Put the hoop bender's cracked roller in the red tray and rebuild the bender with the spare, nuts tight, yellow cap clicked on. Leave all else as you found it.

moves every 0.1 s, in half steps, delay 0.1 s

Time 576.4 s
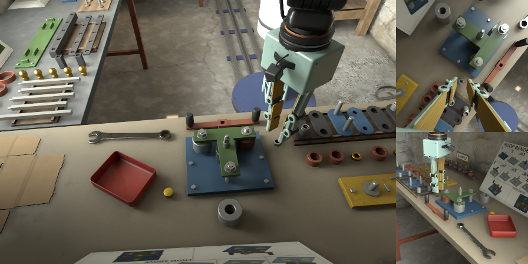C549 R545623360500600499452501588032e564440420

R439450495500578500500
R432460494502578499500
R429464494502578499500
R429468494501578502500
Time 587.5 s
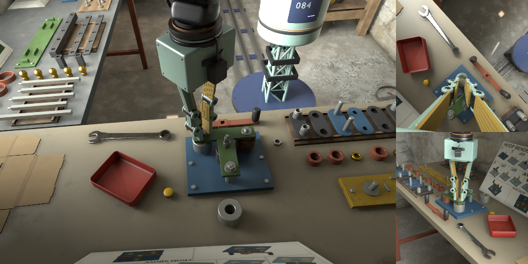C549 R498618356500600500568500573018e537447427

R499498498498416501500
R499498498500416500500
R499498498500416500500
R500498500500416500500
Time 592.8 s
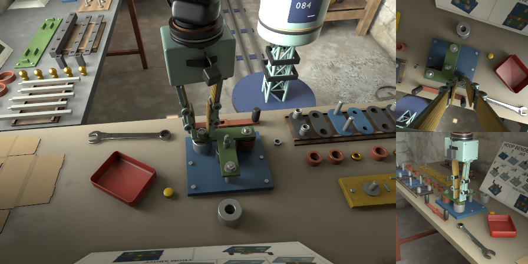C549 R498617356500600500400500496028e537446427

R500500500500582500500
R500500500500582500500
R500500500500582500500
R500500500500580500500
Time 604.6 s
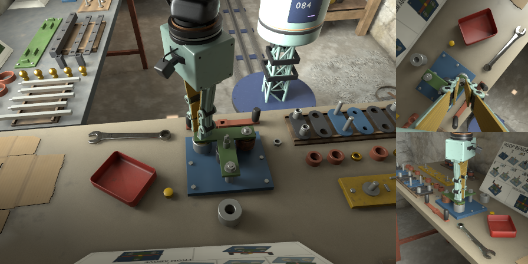C549 R498617356500600500439500579018e537446427

R500500500500418500500
R500500500500418500500
R500500500500418500500
R500500500500420500500
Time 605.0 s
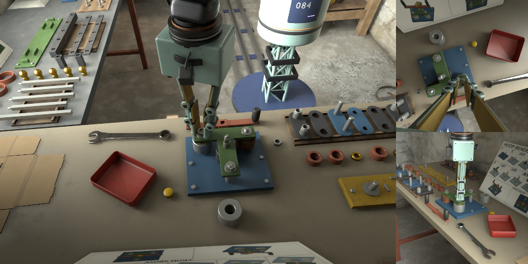C549 R498617356500600500402500522018e537446427

R500500500500420500500
R500500500500418500500
R500500500500418500500
R498500501500418500500
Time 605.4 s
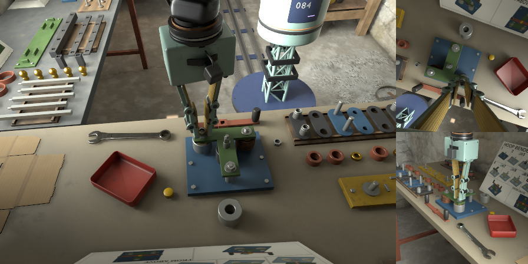C549 R498617356500600500408500462018e537446427

R498500501500418500500
R500500500500418500500
R500500500498418501500
R500500500500418500500
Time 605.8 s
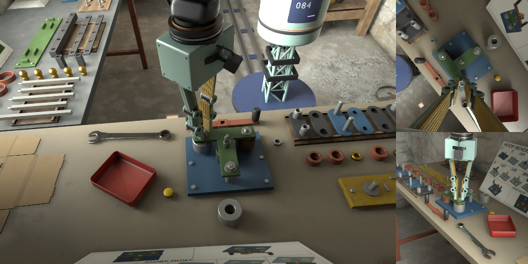C549 R498617356500600500441500420018e537446427

R498500501500418500500
R498500501500418500500
R498500501500420500500
R500500500500418500500
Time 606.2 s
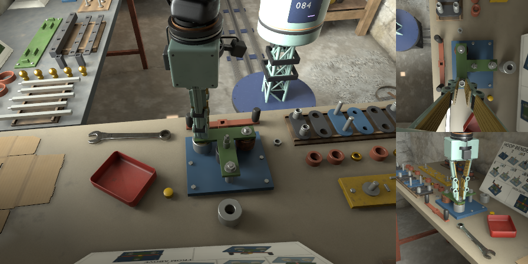C549 R498617356500600500498500400018e537446427

R500500500498418501500
R500500500500418500500
R498500501500418500500
R498500501500428500510
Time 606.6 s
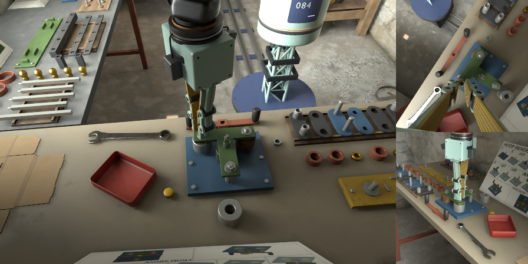C549 R498617356500600500556500417018e537446427

R498500501498456501500
R500500500500484500500
hold
hold
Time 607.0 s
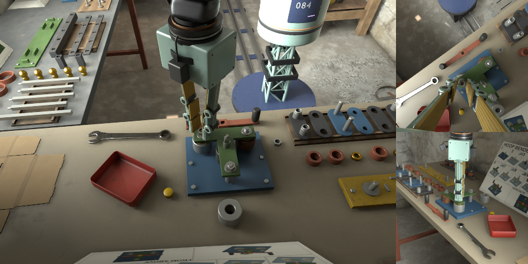C549 R498617356500600500577500436028e537446427

hold
hold
hold
R500500500500534500500
R500500500500568500500
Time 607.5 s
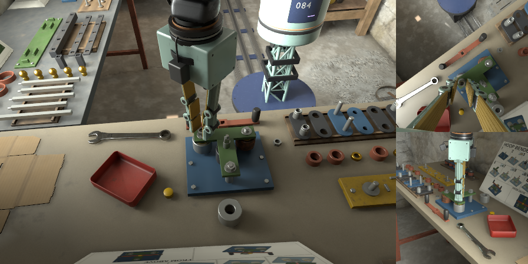C549 R498617356500600500575500434028e537446427

R500500500500582500500
R500500500500582500500
R500500500500582500500
R500500500500582500500
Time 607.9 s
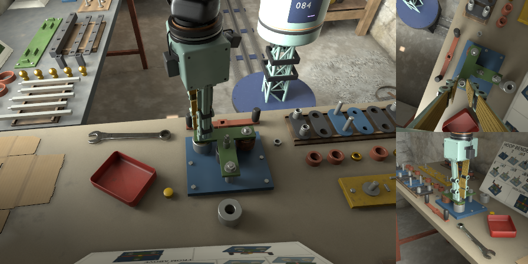C549 R498617356500600500516500401028e537446427

R500500500500582500500
R500500500500582500500
R500500500500582500500
R500500500500582500500
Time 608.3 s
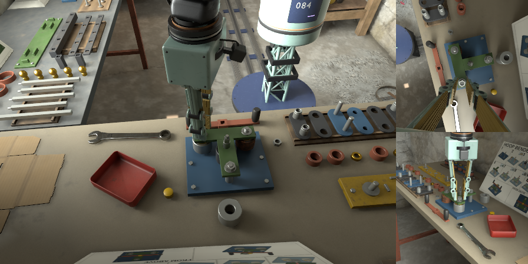C549 R498617356500600500463500407028e537446427

R500500500500580500500
R500500500500582500500
R500500500500582500500
R500500500500582500500
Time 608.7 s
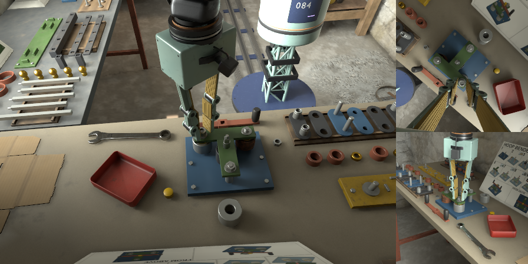C549 R498617356500600500412500452028e537446427

R500500500500582500500
R500500500500582500500
R500500500500582500500
R500500500500582500500
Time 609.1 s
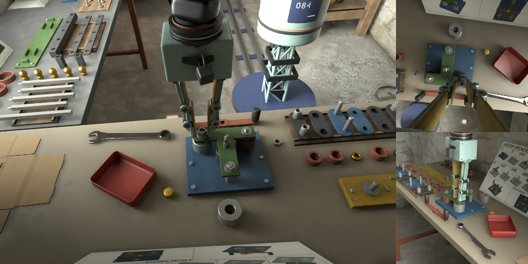C549 R498617356500600500400500504028e537446427

R500500500500580500500
R500500500500582500500
R500500500500582500500
R500500500500582500500
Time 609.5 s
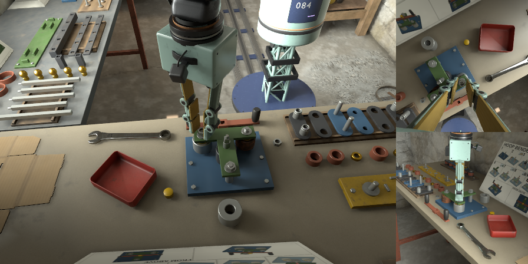C549 R498617356499600500426500567028e537446427

R500500500500582500500
R500500500499580498500
R500500500499580498500
R500500500500582500500
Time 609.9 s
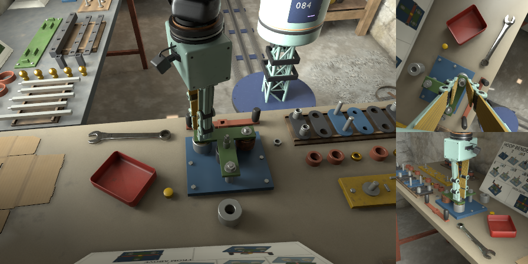C549 R498617356500600500471500596028e537446427

R500500500500582500500
R500500500500582500500
R500500500500582500500
R500500500500582500500
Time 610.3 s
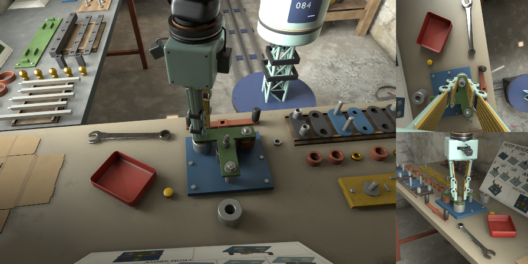C549 R498617356500600500539500592028e537446427

R500500500500582500500
R500500500500582500500
R500500500500580500500
R500500500500572500472
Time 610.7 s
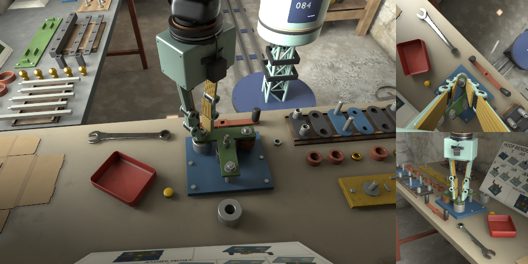C549 R498617356500600500581500559028e537446427

R500500500500544500500
R500500500500516500500
R500500500500502500500
hold
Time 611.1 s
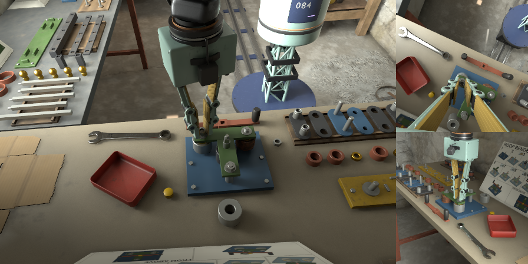C549 R498617356500600500594500534018e537446427

hold
hold
hold
R500500500500466500500
R500500500500432500500
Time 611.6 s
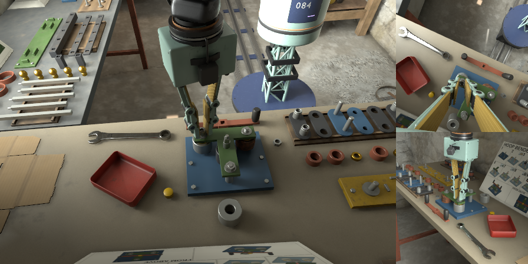C549 R498617356500600500593500537018e537446427

R500500500500418500500
R500500500500418500500
R500500500500418500500
R500500500500418500500
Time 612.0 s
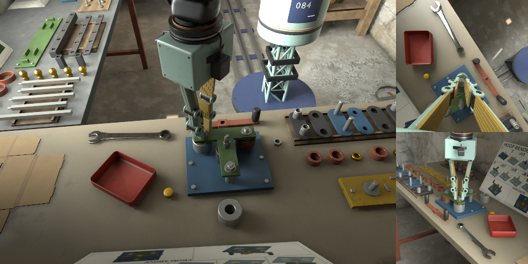C549 R498617356500600500555500584018e537446427

R500500500500418500500
R500500500500418500500
R500500500500418500500
R500500500500420500500
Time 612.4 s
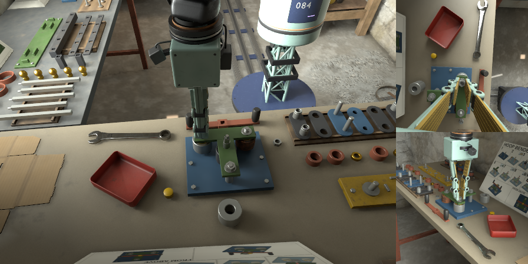C549 R498617356500600500496500600018e537446427

R500500500500418500500
R500500500500418500500
R500500500500418500500
R500500500500418500500
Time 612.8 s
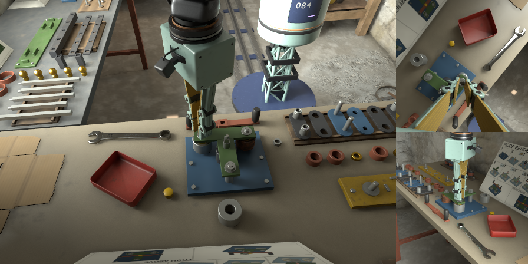C549 R498616356500600500433500574018e537446427

R500500500500418500500
R500500500500418500500
R500500500500418500500
R500500500500420500500
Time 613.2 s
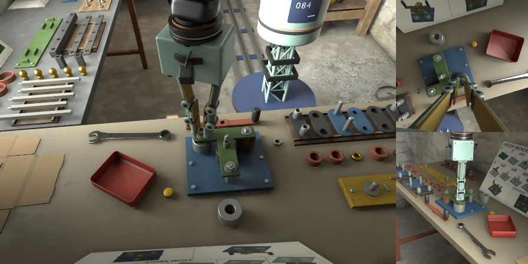C549 R498616356500600500404500529018e537446427

R500500500500418500500
R500500500500418500500
R500500500500418500500
R500500500500418500500
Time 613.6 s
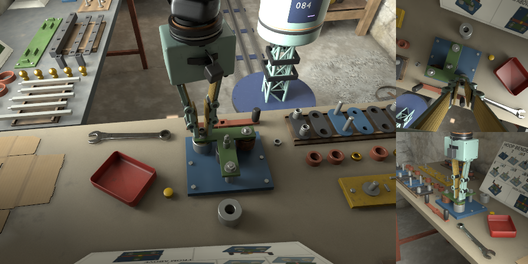C549 R498616356500600500405500469018e537446427

R500500500500418500500
R498500501500420500500
R498500501500418500500
R500500500500418500500
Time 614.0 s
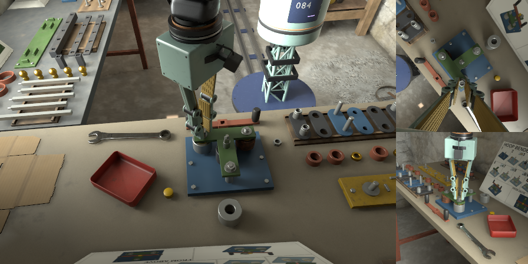C549 R498616356500600500440500420018e537446427

R500500500500418500500
R500500500500418500500
R498500501500418500500
R498500501500418500500
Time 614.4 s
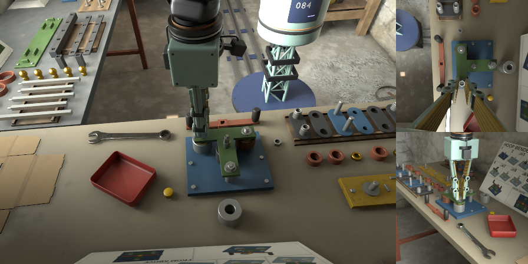C549 R498616356500600500499500400018e537446427

R500500500500420500500
R500500500500418500500
R500500500500418500500
R498500501500428500510
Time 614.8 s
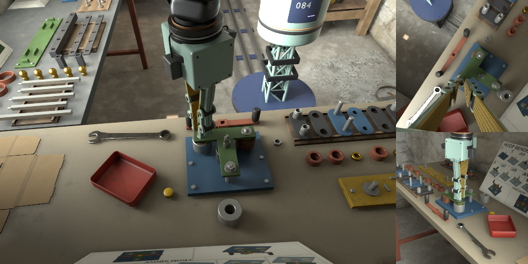C549 R498616356500600500556500417018e537446427

R500500500500456500500
R500500500500484500500
hold
hold
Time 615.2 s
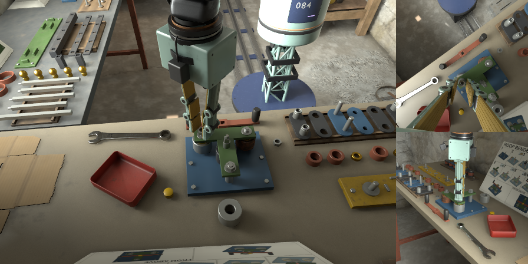C549 R498616356500600500577500436028e537446427

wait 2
R500500500500534500500
R500500500500568500500
R500500500500582500500
R500500500500582500500
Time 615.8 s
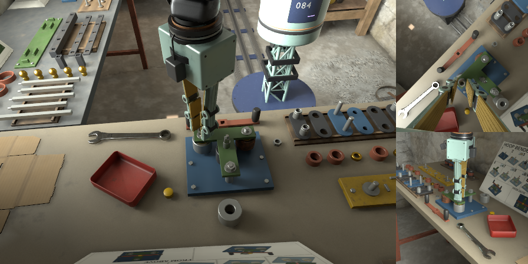C549 R498616356500600500559500419028e537446427

R500500500500582500500
R500500500500582500500
R500500500500582500500
R500500500500582500500
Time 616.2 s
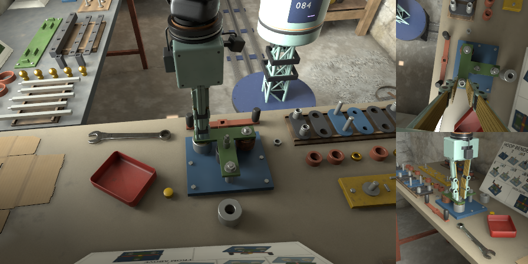C549 R498616356500600500493500400028e537446427

R500500500501582502500
R500500500501582502500
R500500500500582500500
R498500501500580500500
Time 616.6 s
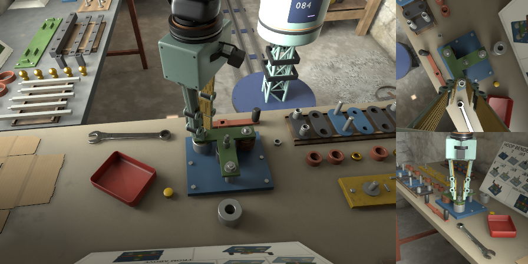C549 R498616356500600500443500418028e537446427

R500500500500582500500
R502500499500582500500
R500500500500582500500
R500500500500582500500
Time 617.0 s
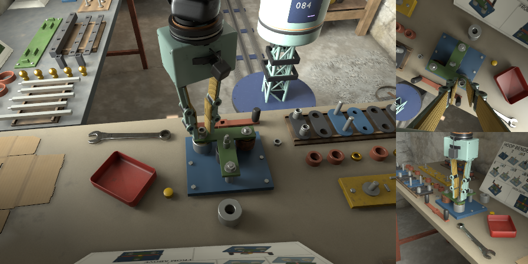C549 R498616356500600500406500466028e537446427

R500500500500582500500
R500500500500582500500
R500500500500580500500
R500500500500582500500
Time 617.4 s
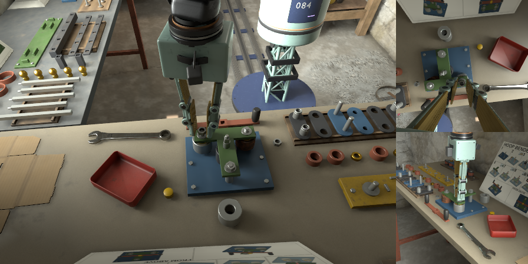C549 R498616356500600500404500527028e537446427

R500500500500582500500
R500500500500582500500
R500500500500582500500
R500500500500582500500
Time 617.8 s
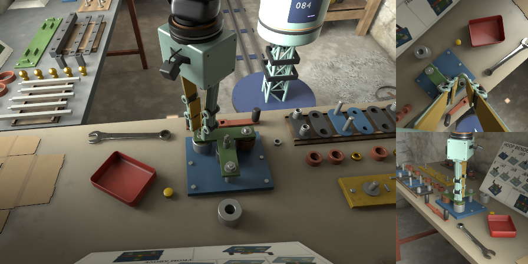C549 R498616356500600500437500578028e537446427

R500500500500582500500
R500500500500582500500
R500500500500582500500
R500500500500580500500
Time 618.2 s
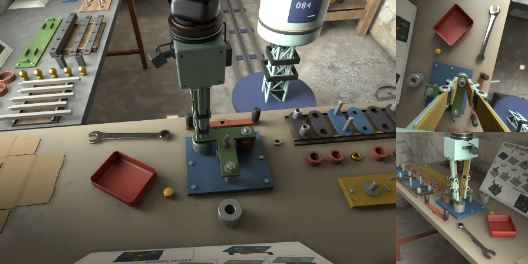C549 R498616356500600500494500600028e537446427

R500500500500580500500
R500500500500582500500
R500500500500582500500
R500500500500582500500
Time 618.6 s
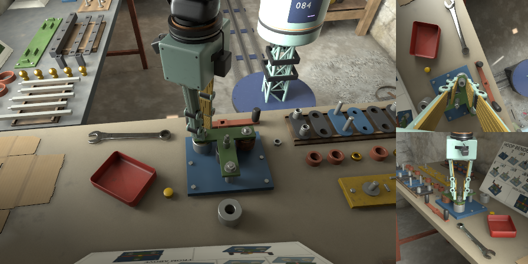C549 R498616356500600500552500585028e537446427

R500500500500582500500
R500500500500572500472
R500500500500544500500
R500500500500516500500
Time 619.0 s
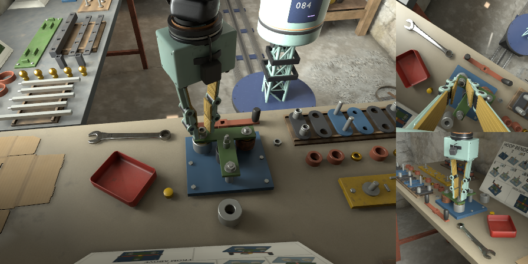C549 R498616356500600500591500541028e537446427

hold
hold
hold
hold
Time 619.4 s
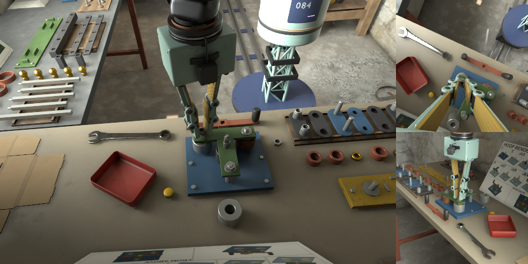C549 R498616356500600500594500535018e537446427

R500498500500466500500
R500498500500430500500
R500498500500416500500
R500498500500418500500
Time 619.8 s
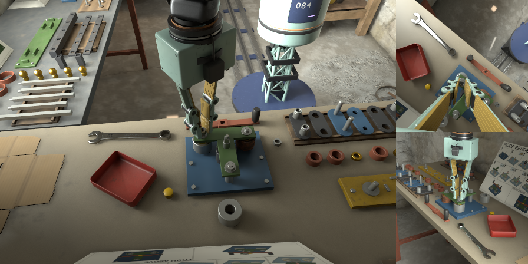C549 R498616356500600500577500563018e537446427

R500498500500418500500
R500498500500418500500
R500498500500418500500
R500498500500418500500
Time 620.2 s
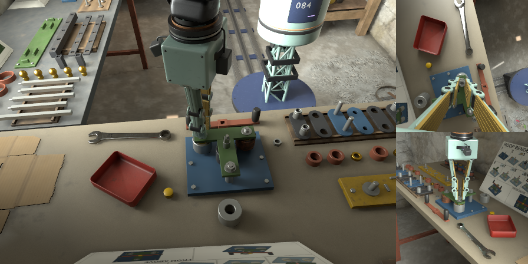C549 R498616356500600500526500597018e537446427

R500498500500416500500
R500498500500416500500
R500498500500418500500
R500498500500418500500
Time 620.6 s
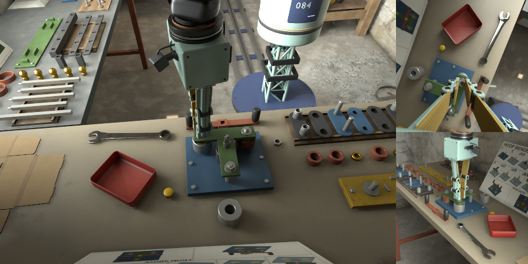C549 R498616356500600500457500590018e537446427

R500498500500418500500
R500498500500418500500
R500498500500416500500
R500498500500416500500
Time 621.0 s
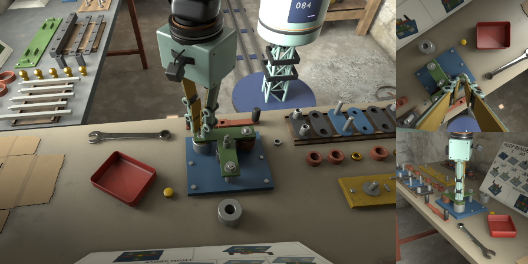C549 R498616356500600500417500555018e537446427

R500498500500418500500
R500498500500418500500
R500498500500418500500
R498498501500418500500
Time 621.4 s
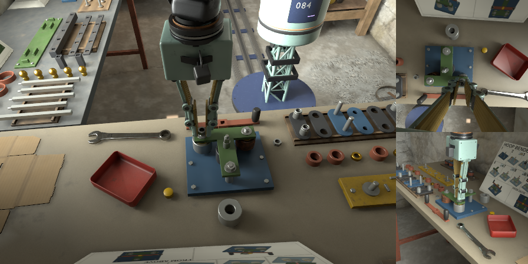C549 R498616356500600500400500496018e537446427

R498498501500416500500
R498498501500416500500
R500498500500418500500
R500498500500418500500
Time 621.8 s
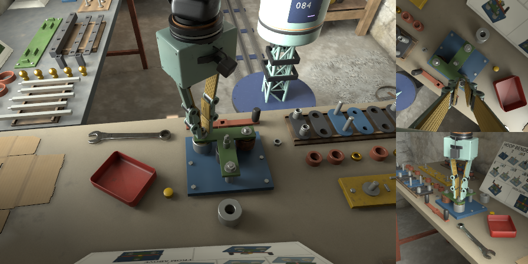C549 R498616356500600500422500438018e537446427

R500498500500418500500
R498498501500418500500
R498498501500416500500
R498498501500418500500
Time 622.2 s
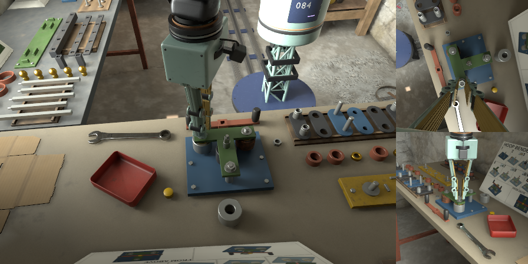C549 R498616356500600500472500404018e537446427

R500498500500418500500
R500498500500418500500
R500498500501416502500
R498498501500416500500
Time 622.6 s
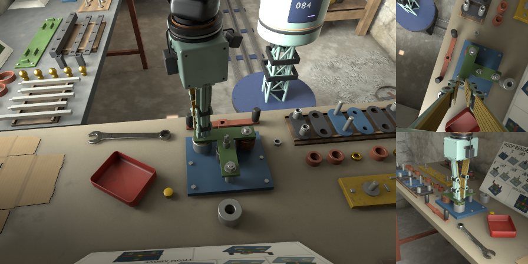C549 R498616356500600500534500406018e537446427

R498496501500436500500
R498494501500470500500
R500494500
hold
